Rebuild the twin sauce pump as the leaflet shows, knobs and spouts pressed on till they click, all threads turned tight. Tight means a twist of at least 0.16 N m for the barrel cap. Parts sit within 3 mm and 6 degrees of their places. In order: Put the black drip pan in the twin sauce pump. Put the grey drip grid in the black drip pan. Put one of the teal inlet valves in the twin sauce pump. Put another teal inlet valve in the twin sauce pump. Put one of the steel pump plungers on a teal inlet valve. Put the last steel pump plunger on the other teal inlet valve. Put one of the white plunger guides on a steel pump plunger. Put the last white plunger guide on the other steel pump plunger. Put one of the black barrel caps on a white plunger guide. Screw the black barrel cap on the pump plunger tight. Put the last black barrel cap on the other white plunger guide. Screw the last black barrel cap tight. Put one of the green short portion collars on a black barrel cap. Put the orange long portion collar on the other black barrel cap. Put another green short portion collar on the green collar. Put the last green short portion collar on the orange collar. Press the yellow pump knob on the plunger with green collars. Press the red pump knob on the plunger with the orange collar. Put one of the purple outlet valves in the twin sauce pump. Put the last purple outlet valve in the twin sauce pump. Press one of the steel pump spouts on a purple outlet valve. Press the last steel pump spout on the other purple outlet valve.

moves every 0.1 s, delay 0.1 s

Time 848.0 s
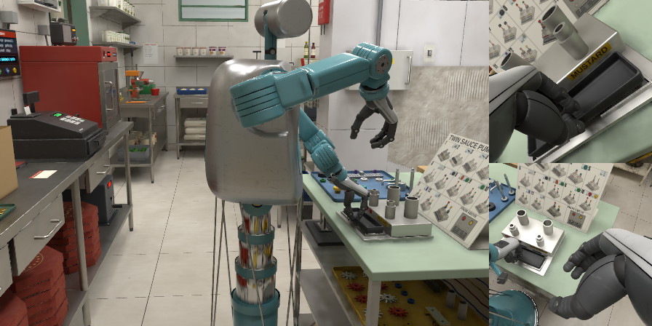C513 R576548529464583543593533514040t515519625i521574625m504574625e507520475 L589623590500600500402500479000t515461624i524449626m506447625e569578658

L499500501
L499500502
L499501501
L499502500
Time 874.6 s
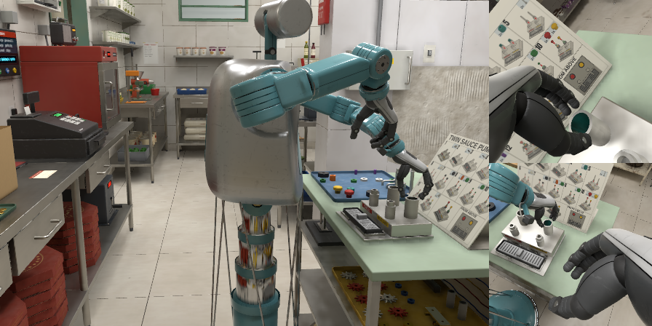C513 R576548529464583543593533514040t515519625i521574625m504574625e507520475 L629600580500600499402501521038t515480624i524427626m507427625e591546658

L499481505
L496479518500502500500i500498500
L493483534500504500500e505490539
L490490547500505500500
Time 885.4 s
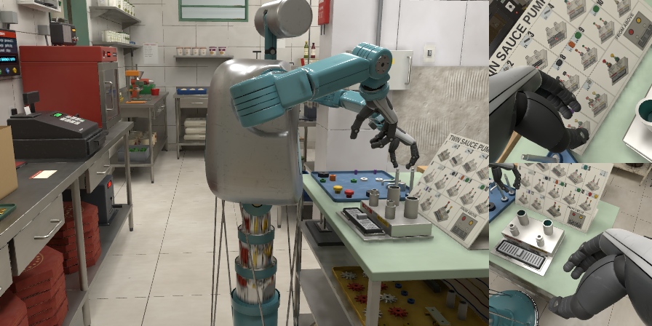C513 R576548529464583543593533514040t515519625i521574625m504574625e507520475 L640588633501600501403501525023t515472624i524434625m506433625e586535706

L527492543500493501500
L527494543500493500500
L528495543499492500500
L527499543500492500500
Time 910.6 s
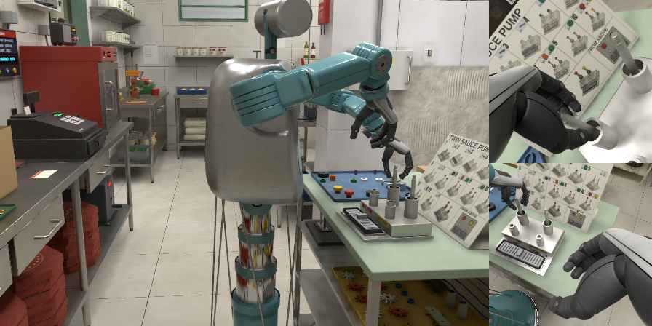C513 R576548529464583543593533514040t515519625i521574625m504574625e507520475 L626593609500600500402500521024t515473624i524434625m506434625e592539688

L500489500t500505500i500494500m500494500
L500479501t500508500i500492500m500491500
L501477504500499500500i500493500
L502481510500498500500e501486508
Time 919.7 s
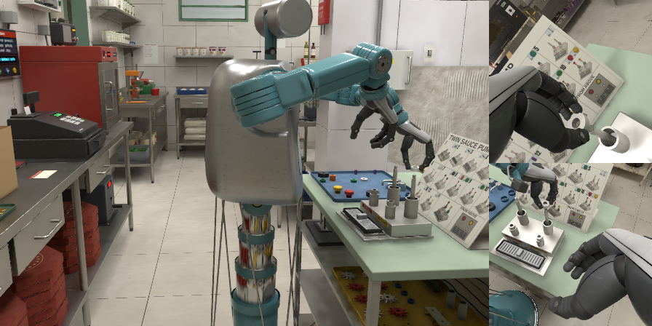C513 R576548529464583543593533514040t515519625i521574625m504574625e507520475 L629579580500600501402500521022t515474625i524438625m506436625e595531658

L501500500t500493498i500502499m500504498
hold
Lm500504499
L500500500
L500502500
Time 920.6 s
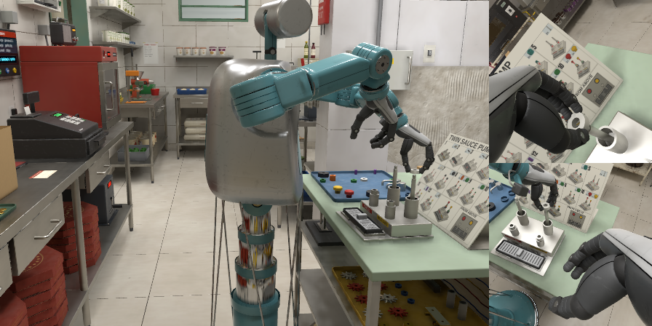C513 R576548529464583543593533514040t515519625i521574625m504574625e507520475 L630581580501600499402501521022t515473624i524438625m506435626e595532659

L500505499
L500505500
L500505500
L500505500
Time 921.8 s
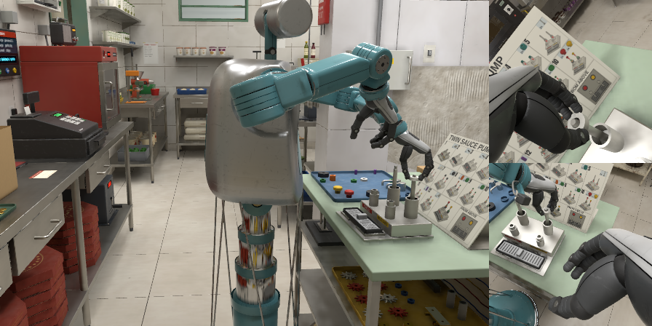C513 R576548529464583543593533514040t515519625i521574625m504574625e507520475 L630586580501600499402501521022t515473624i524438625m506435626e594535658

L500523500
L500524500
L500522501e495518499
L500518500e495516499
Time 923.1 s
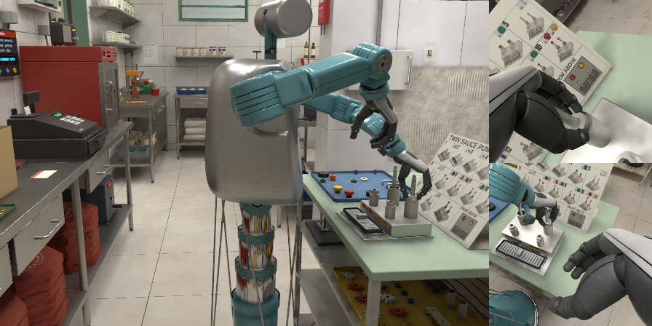C513 R576548529464583543593533514040t515519625i521574625m504574625e507520475 L630600580501600499402501521023t515474625i525437626m506435626e592544658

Lt500501500i500498500m500498500
Lt500502499i500497499m500497500
Lt500502500i500497500m500496500
Lt500505500i500492500m500491500
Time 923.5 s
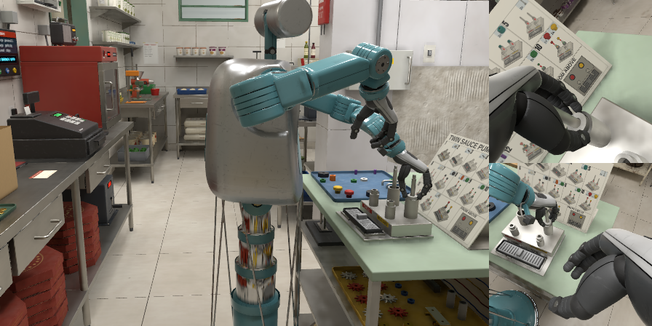C513 R576548529464583543593533514040t515519625i521574625m504574625e507520475 L630601580501600499402501521028t515477624i525434625m506433625e592544658

Lt500503500
Li499495500m500496500
Lm501500500
Lm500501500
Lm500501500
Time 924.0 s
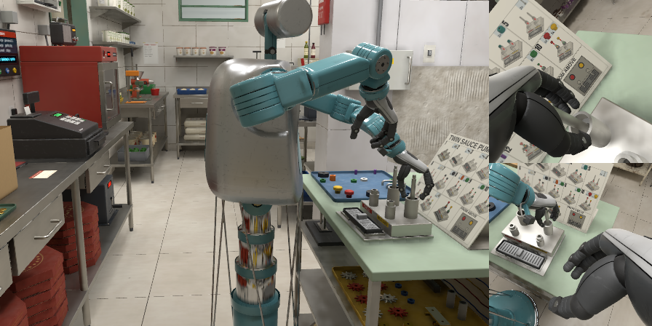C513 R576548529464583543593533514040t515519625i521574625m504574625e507520475 L630601580501600499402501521037t515479624i524428625m506427625e592544658

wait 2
L500489500t500502500i500498500m500498500
L500477501
L500464502
L500456504500499500500
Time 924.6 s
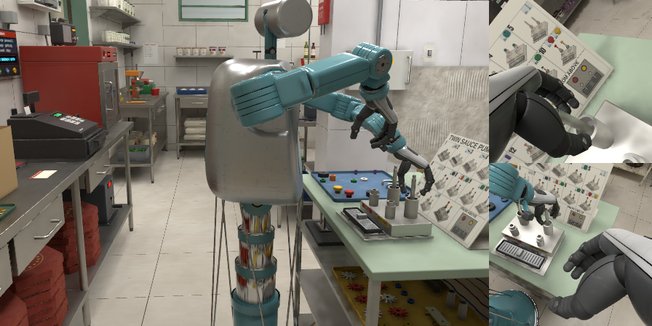C513 R576548529464583543593533514040t515519625i521574625m504574625e507520475 L630594580501600499402501521040t515481624i524426625m506425625e593541659

L500459516501497500500
L500468531501495501500e506482526
L501479544500493501500e504488537
L501489552500492500500e500496544
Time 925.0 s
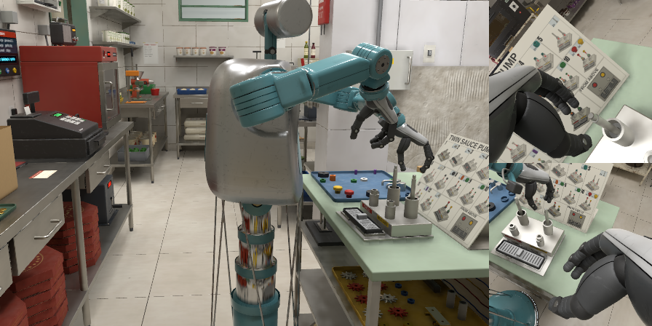C513 R576548529464583543593533514040t515519625i521574625m504574625e507520475 L630578589501600500401501516041t515481624i524426625m506425625e595533669

L501498556500491500500e497500546
L501503556501490501500e494501546
L501506556501491501500e490503545
L501507556501491501500e486504546
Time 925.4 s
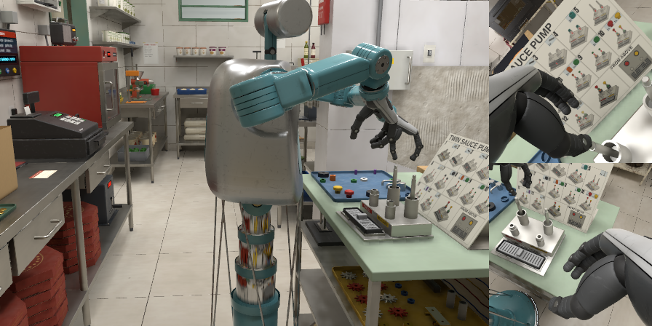C513 R576548529464583543593533514040t515519625i521574625m504574625e507520475 L630577613501600500400501503041t515481624i524426625m506425625e593534689

L500509556500491500500e483503545
L500510555500491500500
L500511554501491501500
L501512554501491501500
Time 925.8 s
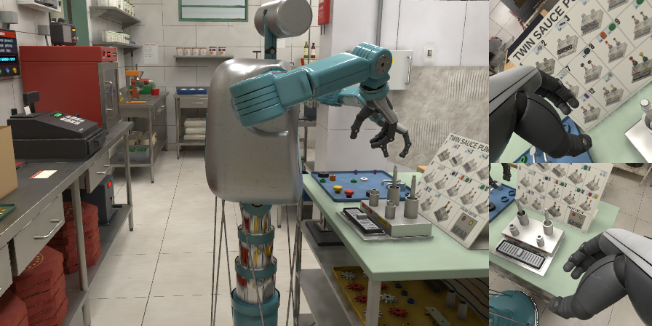C513 R576548529464583543593533514040t515519625i521574625m504574625e507520475 L630581637501600499401501489041t515481624i524426625m506425625e584536707

L501513555500491500500
L501513555500491500500e473499534
L501513554500491500500e473496531
L501514554500491500500
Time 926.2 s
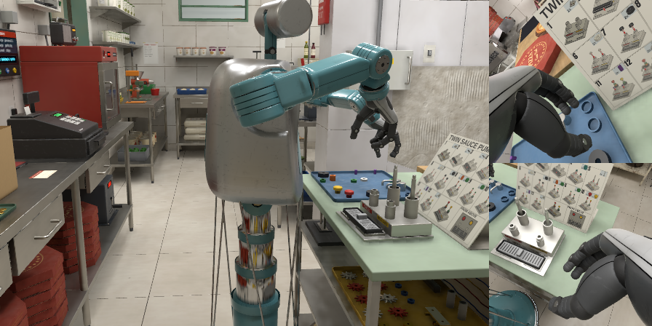C513 R576548529464583543593533514040t515519625i521574625m504574625e507520475 L631586660500600500403500476041t515481624i524426625m506425625e573536722

L500515554501491500500
L500515554501491500500
L500516554500491500500
L501516553500491500500
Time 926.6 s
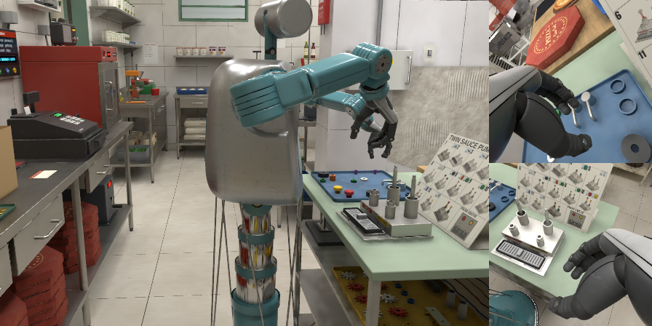C513 R576548529464583543593533514040t515519625i521574625m504574625e507520475 L631593683500600500407500464041t515481624i524426625m506425625e560536732

L501517553500491500500e478495513
L501519552500491500500e480495511
L501521552500492500500e482498509
L500524550500492500500e486502506
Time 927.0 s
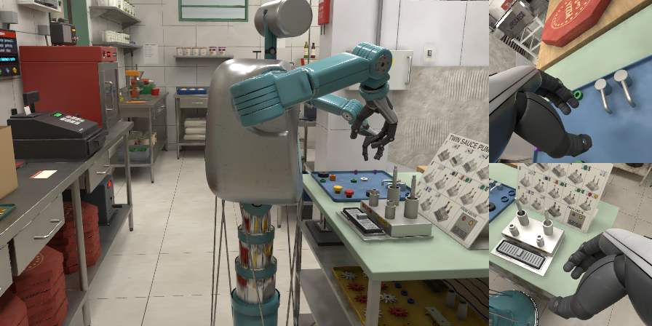C513 R576548529464583543593533514040t515519625i521574625m504574625e507520475 L631602709500600500413500451041t515481624i524426625m506425625e551534737

L500525544500493500500e492503503
L500525535500494500500
L500522522501496500500
L500517510
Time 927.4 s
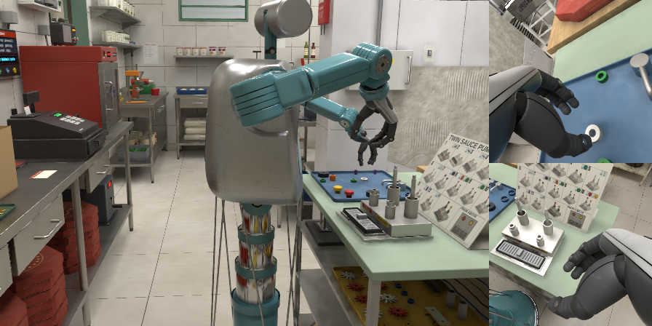C513 R576548529464583543593533514040t515519625i521574625m504574625e507520475 L631611723499600499418499443041t515481624i524426625m506425625e549536738

L501508503
hold
L500500500
hold
L500502500
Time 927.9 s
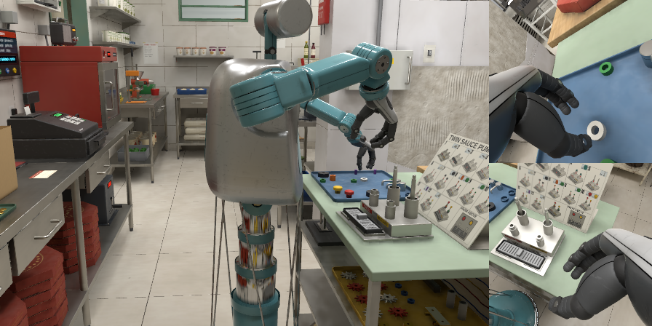C513 R576548529464583543593533514040t515519625i521574625m504574625e507520475 L631614725500600500418500443041t515481624i524426625m506425625e549537738

L500510500
L500519499
L501524499
L500525500
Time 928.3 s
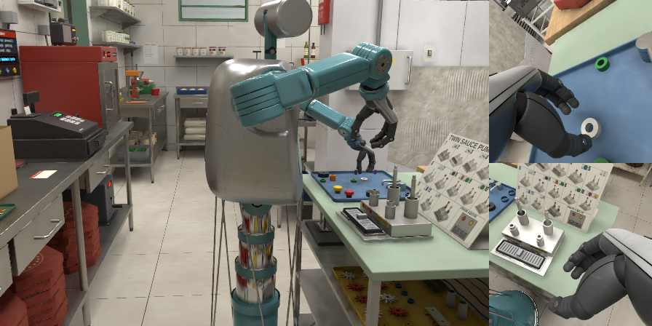C513 R576548529464583543593533514040t515519625i521574625m504574625e507520475 L631621724499600500418500443041t515481624i524426625m506425625e551540736

L500519500
L500512500
L500506499
hold
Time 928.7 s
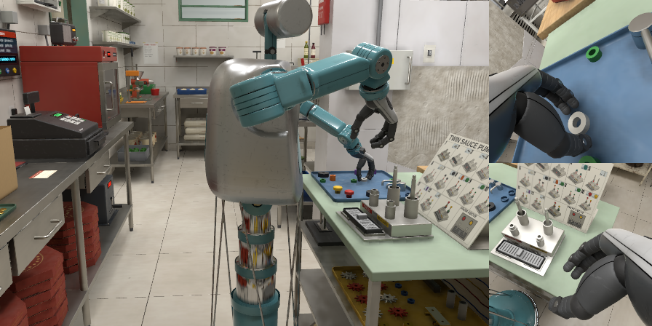C513 R576548529464583543593533514040t515519625i521574625m504574625e507520475 L632627724500600500418500443041t515481624i524426625m506425625e552543735

hold
Lt500497500i500502500m500503500
Lt500495500i500505500m500505500
Lm500505500
Lt500496500i500505500m500505500
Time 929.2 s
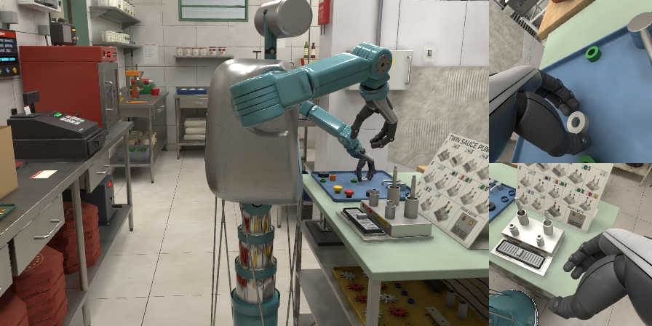C513 R576548529464583543593533514040t515519625i521574625m504574625e507520475 L632627724500600500418500443034t515478624i524429625m506429625e552543735

Lt500496500i500505500m500505500
Li500505500m500505500
Lt500496500i500505500m500505500
Lt500496500i500505500m500505500
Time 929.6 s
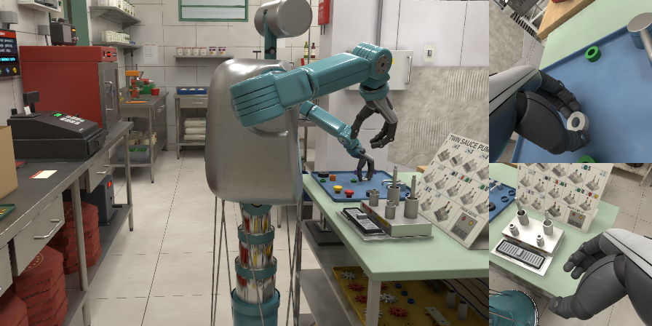C513 R576548529464583543593533514040t515519625i521574625m504574625e507520475 L632627724500600500418500443025t515475624i524434625m506435625e552543735

Lt500501500i500505500m500500499
Li500505500m500499500
Lt500496499i500501499m500503499
Lt501491499i499502499m500505499
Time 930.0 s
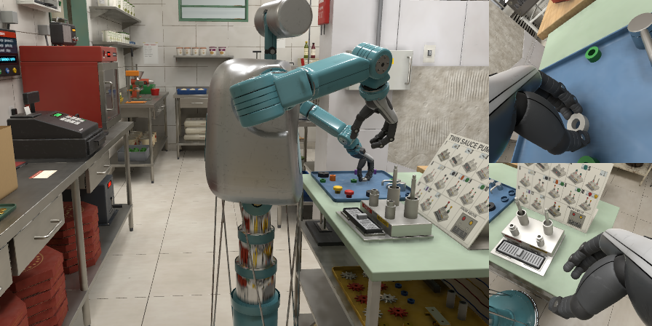C513 R576548529464583543593533514040t515519625i521574625m504574625e507520475 L632627724500600500418500443024t515476624i524439626m506435625e552543735

Lt501489498i499503498m500506498
hold
Li500504499
hold
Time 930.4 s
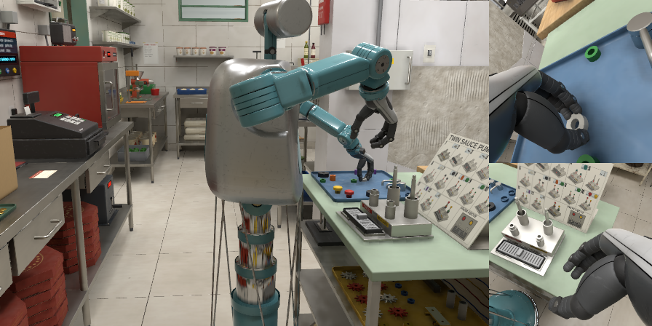C513 R576548529464583543593533514040t515519625i521574625m504574625e507520475 L631627724500600500418500443021t515474624i524439625m507436625e552543735

L500501501
L500499501i499503499
L500491500
L500480496500500499500
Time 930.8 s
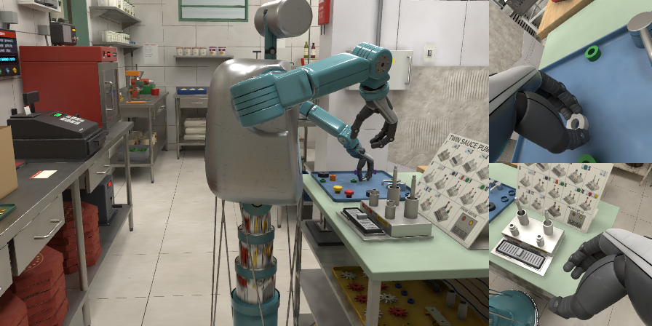C513 R576548529464583543593533514040t515519625i521574625m504574625e507520475 L631625724500600500418500443021t515474624i523439625m507436625e552542735

L500469483500502499500
L499464471500503500500
L498466460500505500500e506489500
L498470454500506501500
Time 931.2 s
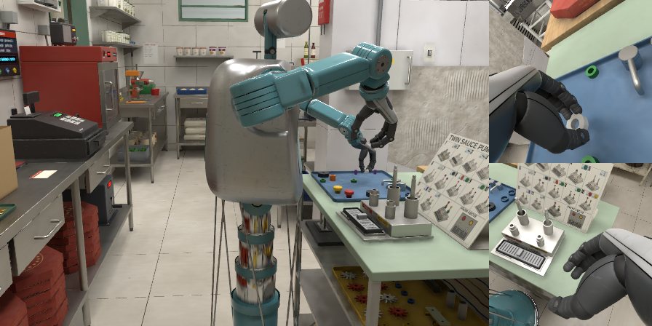C513 R576548529464583543593533514040t515519625i521574625m504574625e507520475 L631612713501600500415501447021t515474624i523439625m507436625e551538737

L498473451500506501500
L497476450499506500500
L497477449499506500500
L497478449500506501500
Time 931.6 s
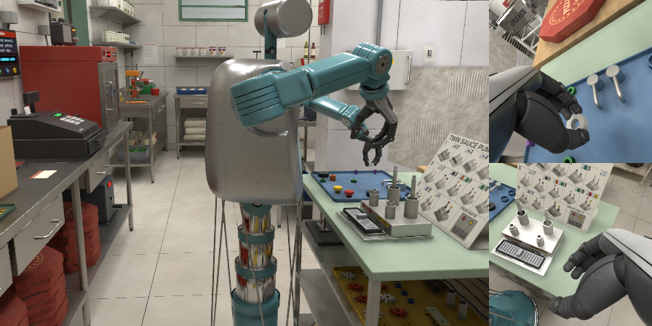C513 R576548529464583543593533514040t515519625i521574625m504574625e507520475 L630601692501600500411500454021t515474624i523439625m507436625e558538733

L498480448500506501500e527499483
L498481448500506500500
L497481448500506500500
L497481448500506500500
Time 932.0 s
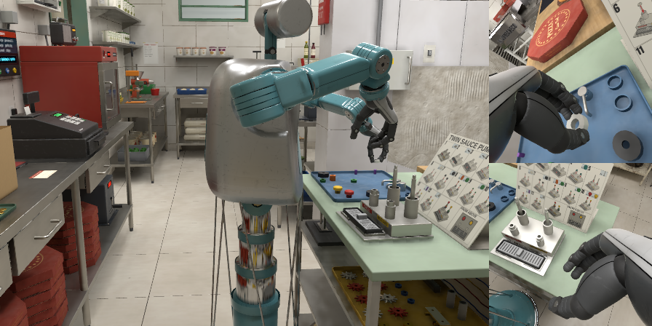C513 R576548529464583543593533514040t515519625i521574625m504574625e507520475 L628592670500600500407500462021t515474624i523439625m507436625e570538725

L498482447500506500500
L498482447500506500500e530498466
L497482447500506501500e529495464
L497483447500506501500e526496462
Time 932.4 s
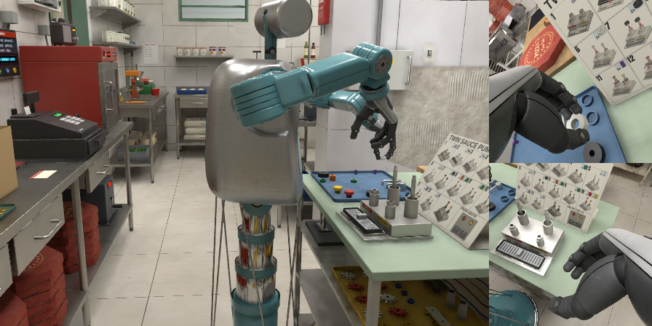C513 R576548529464583543593533514040t515519625i521574625m504574625e507520475 L627585647500600500404500471021t515474624i523439625m507436625e582538710

L497484447500507500500t499490498i500502500m499506498e523496459
L497485447499507500500e521494456
L497487447499506500500
L498489450500506500500
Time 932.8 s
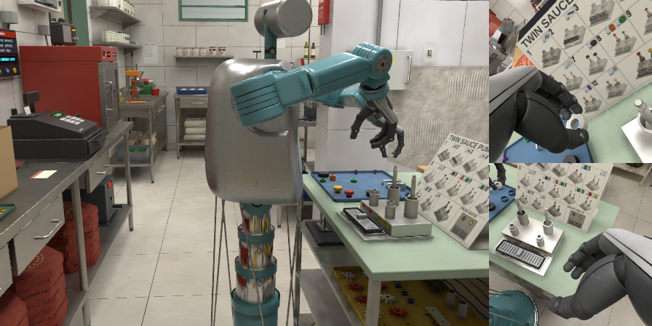C513 R576548529464583543593533514040t515519625i521574625m504574625e507520475 L626578624500600500402500480021t514473624i524439625m506436625e591536692

L498494458500505500500
L498500469500504499500
L499506482
L499510494499501500500
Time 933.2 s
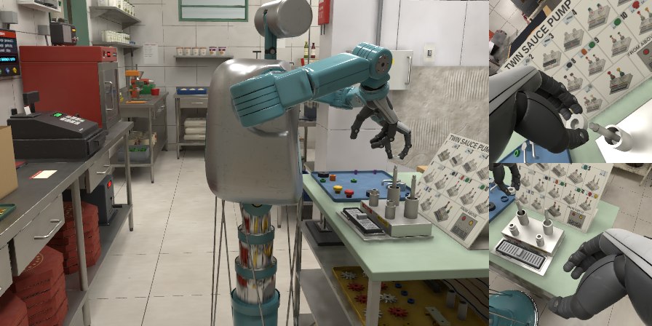C513 R576548529464583543593533514040t515519625i521574625m504574625e507520475 L625578610500600500401500486021t514473624i524439625m506436625e594536679

L500508499
hold
L500500500
hold
L500500500
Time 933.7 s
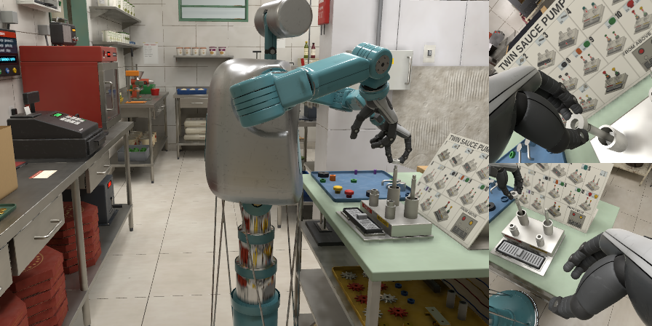C513 R576548529464583543593533514040t515519625i521574625m504574625e507520475 L625580610500600499401500486021t514473624i524439625m506436625e594537680

L501502499500500499500
L501503498
L500504498500500499500
L500505499
L500505500
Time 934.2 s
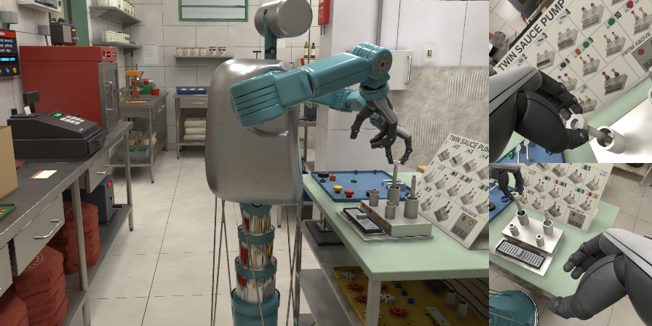C513 R576548529464583543593533514040t515519625i521574625m504574625e507520475 L626581609501600499401501486021t514473624i524439625m506436625e594538679

L500505500
L500505500
L500505500
L500505500
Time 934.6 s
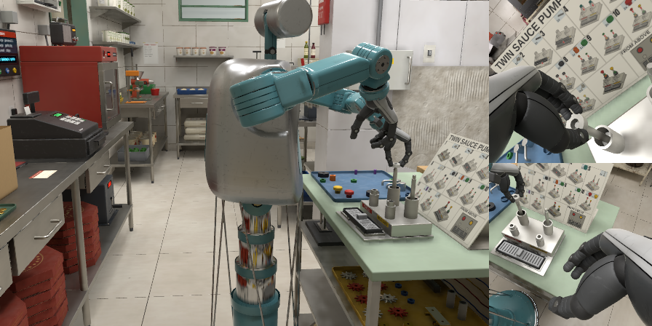C513 R576548529464583543593533514040t515519625i521574625m504574625e507520475 L626583609501600500401501486021t514473624i524439625m506436625e593539679

L500505500e500499501
L500505500
L501504500
hold
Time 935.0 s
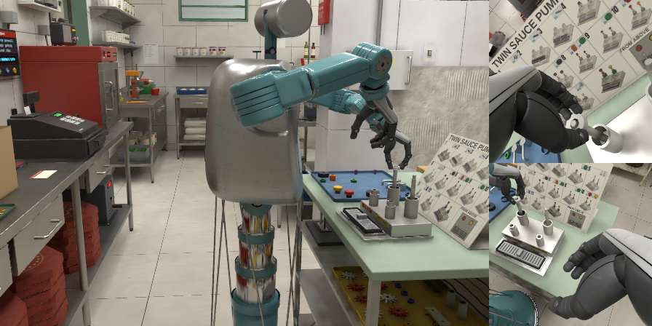C513 R576548529464583543593533514040t515519625i521574625m504574625e507520475 L626585609501600499401501486021t514473624i524439625m506436625e593540679

L500501500
hold
hold
L500508500
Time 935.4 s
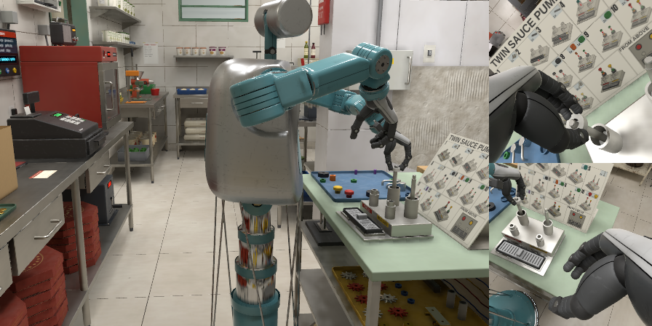C513 R576548529464583543593533514040t515519625i521574625m504574625e507520475 L626586609501600499401501486021t514473624i524439625m506436625e593540679

L500516501
L500522501
L500524500
L500522500
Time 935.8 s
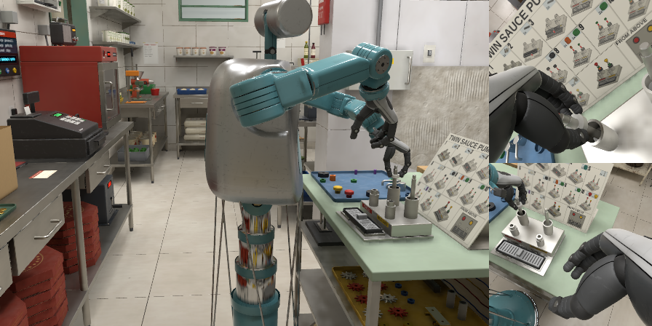C513 R576548529464583543593533514040t515519625i521574625m504574625e507520475 L626594609501600500401501486021t514473624i524439625m506436625e592544679

L499518499
L500513500
L500508500
L500504500
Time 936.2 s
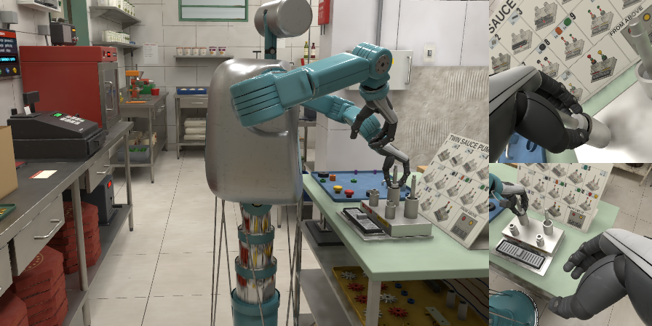C513 R576548529464583543593533514040t515519625i521574625m504574625e507520475 L626600609501600500401501486021t514473624i524439625m506436625e591547679

hold
hold
Lt501493498m500505498
Lt500498500i500501500m500502500
Lt500501500i500499500m500499500
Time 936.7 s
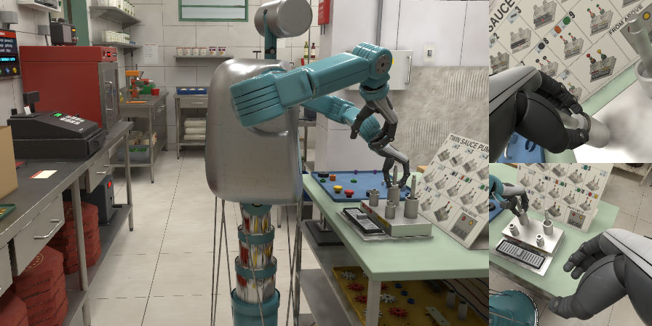C513 R576548529464583543593533514040t515519625i521574625m504574625e507520475 L626601609501600499401501486021t514474624i524439625m506436625e591548679

Lt500501500i500498500
Lt500501500i500497500m500498500
Lt500502500i500497500m500497500
Lt500505500i500493500m500493500
